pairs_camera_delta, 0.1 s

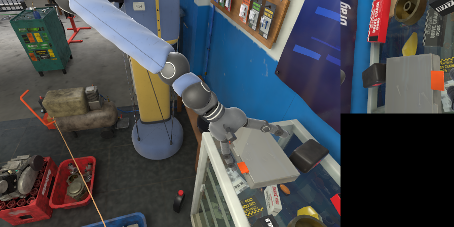R 264 110 605, 74 61 29, -67 60 45, 152, tips 0 -92 177, 15 90 178, -15 91 178. Camera 655, -1 -73 -68

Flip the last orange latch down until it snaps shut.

position x=+1 y=+4 z=-6 rotation rx=-0.3 ry=+0.3 rz=+0.1 thumb thumb_x=+0 thumb_y=+0 thumb_z=+0 index index_x=+0 index_y=+0 index_z=+0 middle middle_x=+0 middle_y=-1 middle_z=+0
